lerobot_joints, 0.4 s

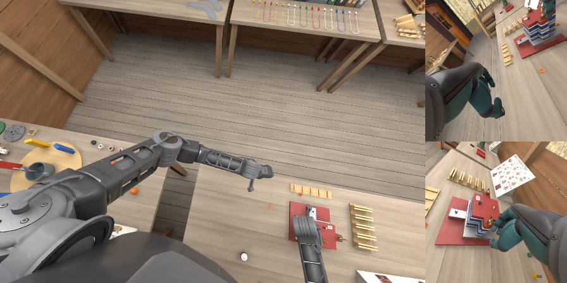R joints -28 36 -10 111 -5 -95 124, 256 -432 169, 1 1 -100, -18 -98 -1, 18, tips 15 31 124, 24 64 125, 6 64 125, -10 40 65. L joints 46 3 -97 68 31 -33 30, 411 -165 157, 0 0 -100, -51 86 0, 18, tips 17 -24 107, 17 -70 108, 6 -43 74, -10 -40 66. Torso joints 740. Base. Camera 208 24 996, 30 15 -94, 44 -90 0
{"right_j1.pos": -27.5, "right_j2.pos": 35.8, "right_j3.pos": -10.4, "right_j4.pos": 110.5, "right_j5.pos": -4.6, "right_j6.pos": -95.0, "right_j7.pos": 124.4, "right_grip.pos": 19, "right_thumb_x.pos": 15.2, "right_thumb_y.pos": 31.0, "right_thumb_z.pos": 123.6, "right_index_x.pos": 23.6, "right_index_y.pos": 64.3, "right_index_z.pos": 124.9, "right_middle_x.pos": 6.1, "right_middle_y.pos": 63.8, "right_middle_z.pos": 124.7, "right_ring_x.pos": -10.0, "right_ring_y.pos": 40.3, "right_ring_z.pos": 64.9, "left_j1.pos": 46.0, "left_j2.pos": 3.1, "left_j3.pos": -97.4, "left_j4.pos": 68.1, "left_j5.pos": 31.2, "left_j6.pos": -33.4, "left_j7.pos": 29.6, "left_grip.pos": 19, "left_thumb_x.pos": 17.4, "left_thumb_y.pos": -23.8, "left_thumb_z.pos": 106.6, "left_index_x.pos": 17.2, "left_index_y.pos": -70.1, "left_index_z.pos": 107.9, "left_middle_x.pos": 6.0, "left_middle_y.pos": -43.4, "left_middle_z.pos": 74.1, "left_ring_x.pos": -9.8, "left_ring_y.pos": -40.3, "left_ring_z.pos": 65.7, "t1.pos": 739.7, "forward.pos": 0.0, "left.pos": 0.0, "turn_left.pos": 0.0}

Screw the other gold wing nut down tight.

{"right_j1.pos": -37.6, "right_j2.pos": 53.6, "right_j3.pos": -7.5, "right_j4.pos": 108.7, "right_j5.pos": -1.1, "right_j6.pos": -67.2, "right_j7.pos": 111.1, "right_grip.pos": 14, "right_thumb_x.pos": 14.9, "right_thumb_y.pos": 28.6, "right_thumb_z.pos": 124.2, "right_index_x.pos": 23.5, "right_index_y.pos": 65.2, "right_index_z.pos": 124.8, "right_middle_x.pos": 6.1, "right_middle_y.pos": 64.3, "right_middle_z.pos": 124.9, "right_ring_x.pos": -10.0, "right_ring_y.pos": 40.2, "right_ring_z.pos": 66.2, "left_j1.pos": 46.0, "left_j2.pos": 3.0, "left_j3.pos": -97.4, "left_j4.pos": 67.9, "left_j5.pos": 31.3, "left_j6.pos": -33.4, "left_j7.pos": 29.6, "left_grip.pos": 19, "left_thumb_x.pos": 18.0, "left_thumb_y.pos": -24.0, "left_thumb_z.pos": 107.4, "left_index_x.pos": 17.2, "left_index_y.pos": -70.1, "left_index_z.pos": 107.8, "left_middle_x.pos": 6.1, "left_middle_y.pos": -43.4, "left_middle_z.pos": 73.6, "left_ring_x.pos": -9.8, "left_ring_y.pos": -40.1, "left_ring_z.pos": 65.6, "t1.pos": 740.3, "forward.pos": 0.0, "left.pos": 0.0, "turn_left.pos": 0.0}
